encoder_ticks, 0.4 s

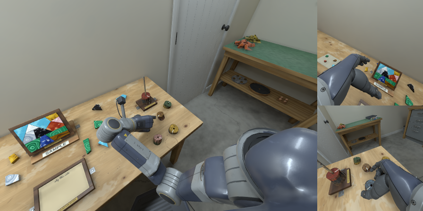R joints -55 30 16 90 -68 -115 136, 472 -96 900, 69 -19 -70, -33 -94 -8, 46, tips 16 5 125, 15 88 125, 6 44 74, -10 40 66, -22 39 60. L joints 98 45 -32 130 62 -97 66, 361 422 1086, 66 -38 -64, -50 -87 0, 96, tips 15 12 123, 21 -106 124, 4 -106 125, -13 -107 122, -28 -104 102. Torso joints 535. Base. Head -21 48. Camera 106 -27 1395, 62 -24 -74, -36 -93 0
1420,2384,2230,3069,1275,742,3594,46,16,5,125,15,88,125,6,44,74,-10,40,66,-22,39,60,3160,2558,1688,3528,2753,940,2794,96,15,12,123,21,-106,124,4,-106,125,-13,-107,122,-28,-104,102,535,0,0,2048,1807,2593

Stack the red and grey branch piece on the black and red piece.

1177,2516,2549,2964,1055,740,3704,47,16,5,125,15,88,125,6,44,74,-10,40,65,-21,39,60,3159,2559,1688,3529,2753,940,2796,96,15,12,123,21,-106,124,4,-106,125,-13,-107,122,-28,-104,102,535,0,0,2048,1807,2593
